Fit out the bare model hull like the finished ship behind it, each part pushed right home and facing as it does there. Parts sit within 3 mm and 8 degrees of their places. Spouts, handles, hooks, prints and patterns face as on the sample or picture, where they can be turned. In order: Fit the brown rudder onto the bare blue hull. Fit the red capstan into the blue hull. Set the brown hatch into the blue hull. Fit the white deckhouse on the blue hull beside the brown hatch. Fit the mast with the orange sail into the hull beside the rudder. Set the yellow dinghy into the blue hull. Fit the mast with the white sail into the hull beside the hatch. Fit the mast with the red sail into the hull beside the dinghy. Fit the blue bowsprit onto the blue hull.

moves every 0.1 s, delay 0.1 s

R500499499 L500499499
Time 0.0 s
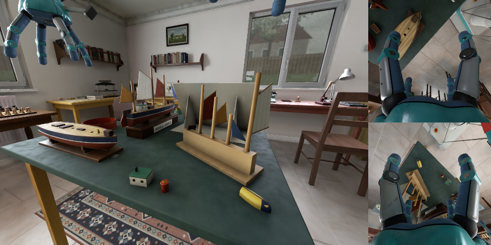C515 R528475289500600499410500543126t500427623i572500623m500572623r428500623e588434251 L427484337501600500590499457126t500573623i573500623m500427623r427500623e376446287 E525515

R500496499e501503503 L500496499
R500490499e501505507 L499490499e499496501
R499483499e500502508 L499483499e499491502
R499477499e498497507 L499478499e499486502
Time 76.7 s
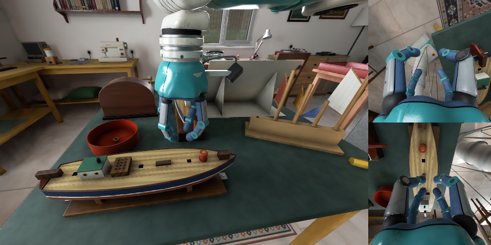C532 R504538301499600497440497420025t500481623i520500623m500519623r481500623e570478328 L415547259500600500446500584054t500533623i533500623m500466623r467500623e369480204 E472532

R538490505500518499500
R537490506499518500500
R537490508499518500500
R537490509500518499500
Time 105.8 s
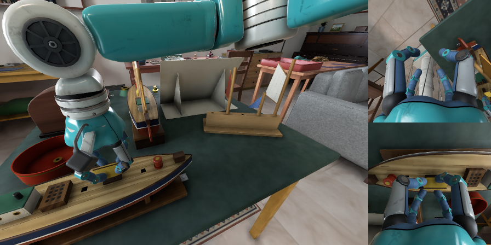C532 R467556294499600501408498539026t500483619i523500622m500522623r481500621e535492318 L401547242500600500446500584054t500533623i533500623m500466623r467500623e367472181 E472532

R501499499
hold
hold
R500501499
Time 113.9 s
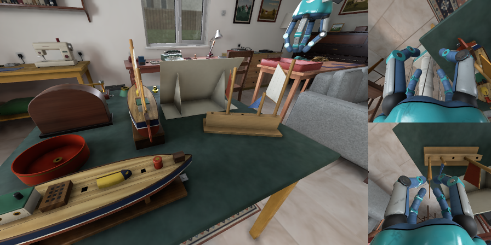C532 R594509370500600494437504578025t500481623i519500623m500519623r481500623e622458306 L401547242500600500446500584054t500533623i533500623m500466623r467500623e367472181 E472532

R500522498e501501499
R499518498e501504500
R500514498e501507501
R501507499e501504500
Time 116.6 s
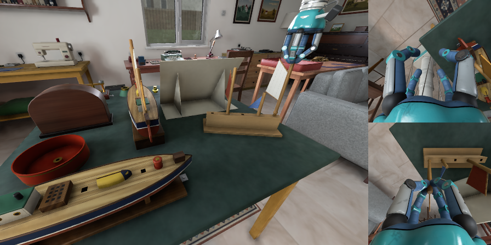C532 R594515370500600493437505578004t500491622i509500622m500509622r491500622e622459306 L401547242500600500446500584054t500533623i533500623m500466623r467500623e367472181 E472532

R498469497500495501500
R494466492500491501500
R486474482501487500500
R478485472501485500500
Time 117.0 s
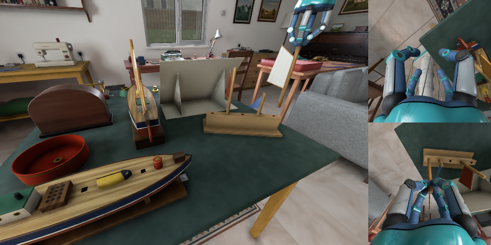C532 R591503368499600494430504571004t500491622i509500622m500509622r491500622e622456306 L401547242500600500446500584054t500533623i533500623m500466623r467500623e367472181 E472532

R472491466500484501500
R469494462500483501500
R467496460500483501500
R467496460500484501500
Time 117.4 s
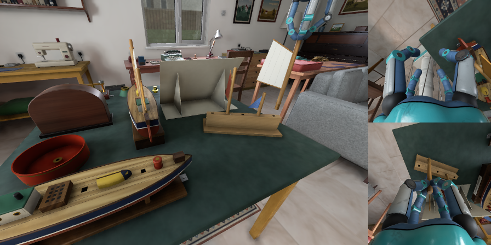C532 R578499352500600495414503551004t500491622i509500622m500509622r491500622e625452301 L401547242500600500446500584054t500533623i533500623m500466623r467500623e367472181 E472532

R467496461500484501500
R467496461500484502500
R466497461500483502500e495496504
R465496462501483501500
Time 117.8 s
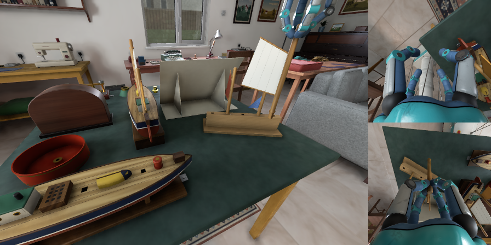C532 R563498335500600495404501528004t500491622i509500622m500509622r491500622e626451300 L401547242500600500446500584054t500533623i533500623m500466623r467500623e367472181 E472532

R463496464501484501500
R462496466500484501500
R460496468500483501500
R459496469500483501500
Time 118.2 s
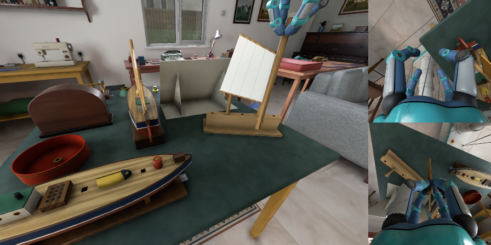C532 R547497319500600496400500502004t500491622i509500622m500509622r491500622e619452307 L401547242500600500446500584054t500533623i533500623m500466623r467500623e367472181 E472532

R458496471500483501500
R456496474500483501500
R455496477500483500500e447501525
R454496478501483500500
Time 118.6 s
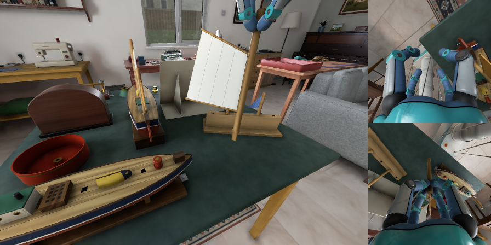C532 R527496307500600497403499476004t500491622i509500622m500509622r491500622e601455320 L401547242500600500446500584054t500533623i533500623m500466623r467500623e367472181 E472532

R453495480501483501500
R452495482500483501500
R451496484500484501500
R451496486501484501500
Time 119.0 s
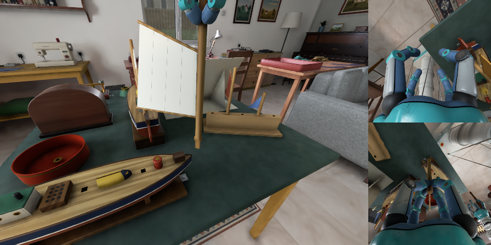C532 R506494299500600497413499452004t500491622i509500622m500509622r491500622e575454327 L401547242500600500446500584054t500533623i533500623m500466623r467500623e367472181 E472532

R451496488501484501500
R450496488500484501500
R450496488500484501500
R451496489501484501500
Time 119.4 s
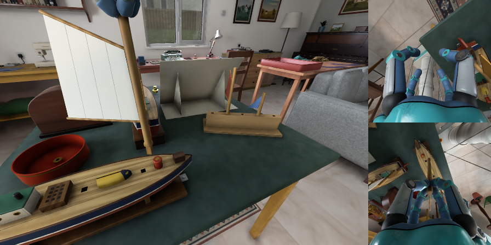C532 R483493294500600498427499432004t500491622i509500622m500509622r491500622e550454325 L401547242500600500446500584054t500533623i533500623m500466623r467500623e367472181 E472532

R452497489501483501500
R455499489501482501500
R460507490501483501500
R467515492501485501500e472506484
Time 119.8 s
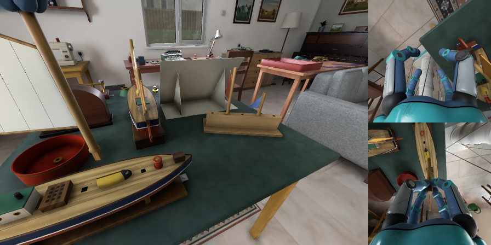C532 R463493290500600499448499415004t500491622i509500622m500509622r491500622e530454318 L401547242500600500446500584054t500533623i533500623m500466623r467500623e367472181 E472532

R481525496501488501500e487510493
R494531499500492501500
R501526500500496500500
R501516499
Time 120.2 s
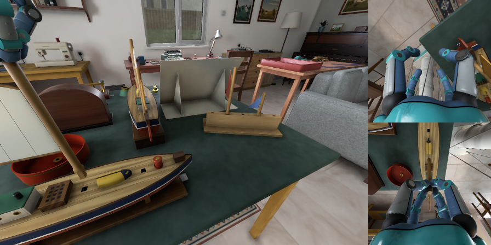C532 R455505288500600499462499408004t500491622i509500622m500509622r491500622e523459314 L401547242500600500446500584054t500533623i533500623m500466623r467500623e367472181 E472532

R501507498
R501501499500500501500
hold
hold
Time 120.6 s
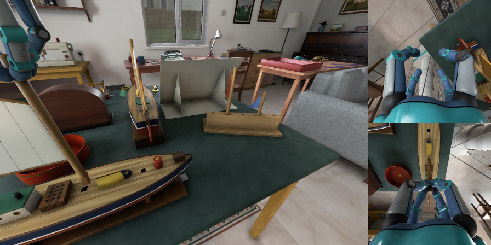C532 R456508288500600500462499407004t500491622i509500622m500509622r491500622e523461314 L401547242500600500446500584054t500533623i533500623m500466623r467500623e367471181 E472532

hold
R499500499
R497502499
R496503500499500500500
R497503500
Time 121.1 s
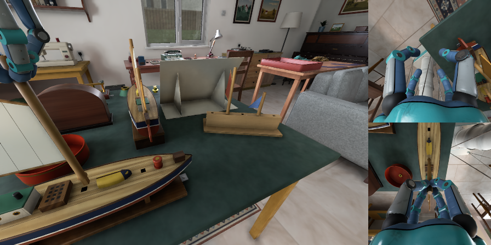C532 R455509288499600499462499407004t500491622i509500622m500509622r491500622e522462314 L401547242500600500446500584054t500533623i533500623m500466623r467500623e367471181 E472532

R498503499
R498503499
R498504499
R499504499499501501500
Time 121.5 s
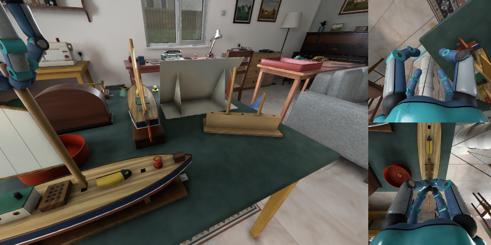C532 R454511288499600499462499407004t500491622i509500622m500509622r491500622e522463314 L401547242500600500446500584054t500533623i533500623m500466623r467500623e367471181 E472532

R500504499
R501504499500500500500
R501504499
R501504499
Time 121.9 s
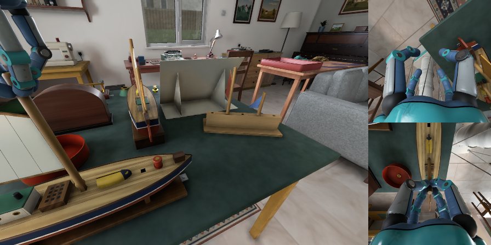C532 R453513288499600498462497408004t500491622i509500622m500509622r491500622e522465314 L401547242500600500446500584054t500533623i533500623m500466623r467500623e367471181 E472532

R501505500
R501506500t500527477i462501459m499461458r539501459
R500506500
R500506499
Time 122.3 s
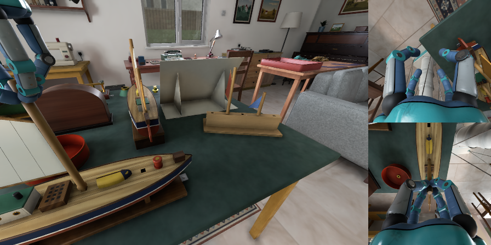C532 R453515288499600498462498408004t500491622i509500622m500509622r491500622e522466314 L401547242500600500446500584054t500533623i533500623m500466623r467500623e367472181 E472532

R501506499
R501506499
R500505500
R500508500
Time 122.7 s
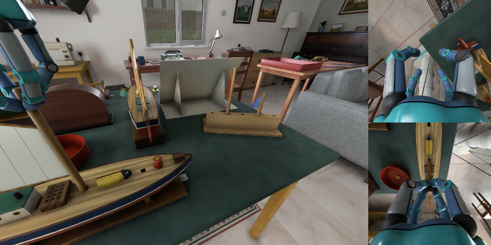C532 R453517288499600498462498408004t500491622i509500622m500509622r491500622e522467314 L401547242500600500446500584054t500533623i533500623m500466623r467500623e367472181 E472532

R501510500
R501512500t500528476m500461459
R501514501
hold
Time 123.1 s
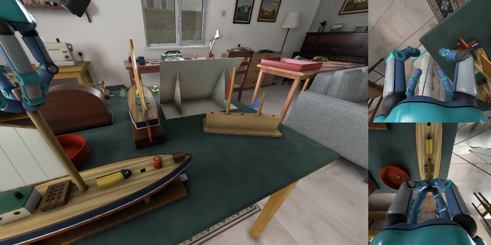C532 R453518288498600498462498408004t500491621i509500622m500509622r491500622e522468314 L401547242500600500446500584054t500533623i533500623m500466623r467500623e366472182 E472532

hold
R502508501
R502503501t500522483i468500472m500467471r533500471
R502502501t500508496i487500493m500487493r513500493
Rt500499500i501500500m500501500r499500500
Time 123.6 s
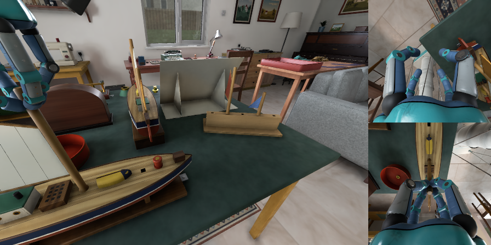C532 R453517288499600498462498408004t500491621i509500622m500509622r491500622e522467314 L401547242500600500446500584054t500533623i533500623m500466623r467500623e367472181 E472532

Rt500498500i501500500m500502500r498500500
Rt500497499i502500499m500502499r498500499
Rt500497499i503500499m500503499r497500499
Rt500494501i506500500m500506500r494500500
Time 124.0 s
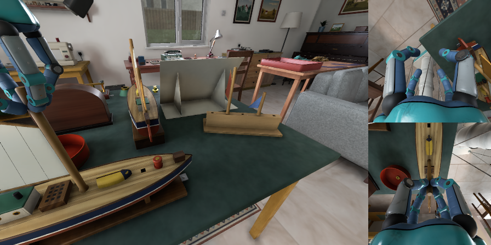C532 R454518288499600498462498408011t500488621i512500622m500512622r488500622e522468314 L401547242500600500446500584054t500533623i533500623m500466623r467500623e367471181 E472532

Ri506500501r494500501
Rm500504501
Ri502500501
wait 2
R500491499
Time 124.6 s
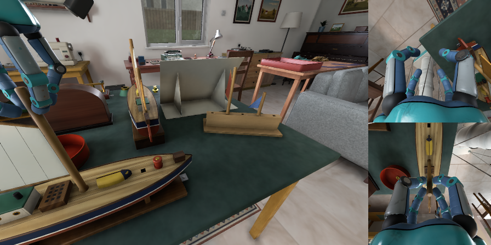C532 R454518288499600498462498408021t500483623i518500623m500517623r482500623e522468314 L401547242500600500446500584054t500533623i533500623m500466623r467500623e367471181 E472532

R501482500t500498500i502500500m500502500r499500500
R504476503500502500500
R508475506500505500500r499500500
R516481514500510500500
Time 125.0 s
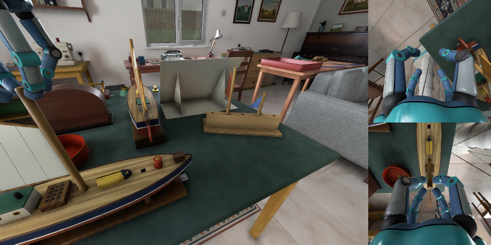C532 R454512289499600498461498408024t500481623i519500623m500518623r482500623e523465315 L401547242500600500446500584054t500533623i533500623m500466623r467500623e367471181 E472532

R525488522500515499500
R529491525499517500500e532494517
R529491526499518500500
R529491526500518499500
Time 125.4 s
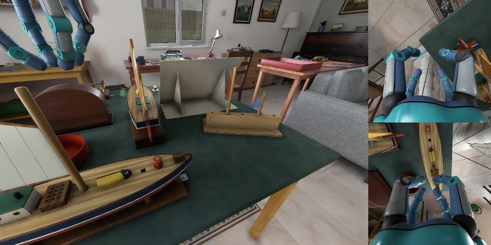C532 R464506298499600498443497418025t500481623i520500623m500519623r481500623e533461320 L401547242500600500446500584054t500533623i533500623m500466623r467500623e367471181 E472532

R529491525500518499500
R529491525499518499500
R529491526499518499500
R529491526500518499500
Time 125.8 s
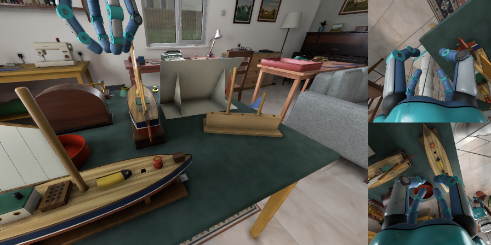C532 R477503310499600497422497437025t500481623i520500623m500519623r481500623e547460326 L401547242500600500446500584054t500533623i533500623m500466623r467500623e367472181 E472532

R529492526500518499500
R529494526499518499500
R529495526499518500500
R529495525500518500500
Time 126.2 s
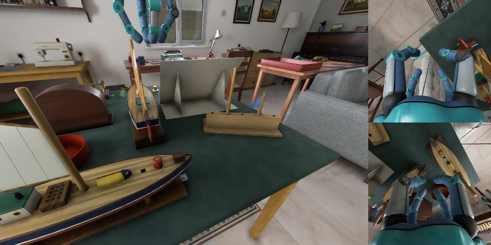C532 R489500321499600496408498461025t500481623i520500623m500519623r481500623e561459328 L401547242500600500446500584054t500533623i533500623m500466623r467500623e367472181 E472532

R529496525500518499500e528494499
R529498526500518499500
R528499526500519499500
R529500526499519499500
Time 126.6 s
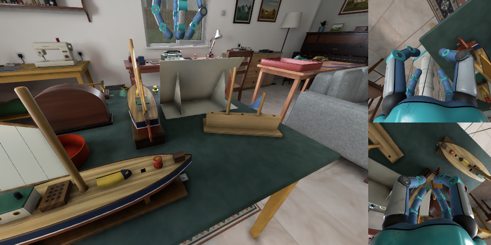C532 R502499333499600496401499488025t500481623i520500623m500519623r481500623e574457328 L401547242500600500446500584054t500533623i533500623m500466623r467500623e367472181 E472532

R529501526499518499500
R529502526500518499500
R529503526500518499500
R529504526500518499500
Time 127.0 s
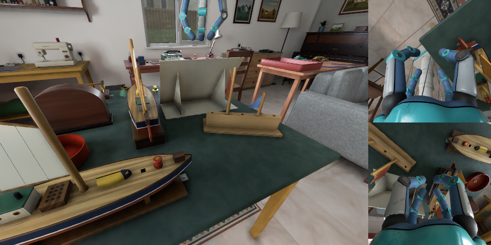C532 R515500345499600496401500517025t500481623i520500623m500519623r481500623e584458326 L401547242500600500446500584054t500533623i533500623m500466623r467500623e367471181 E472532

R529504526500518499500
R529505525500518499500
R529506525500518499500
R529506526500518499500
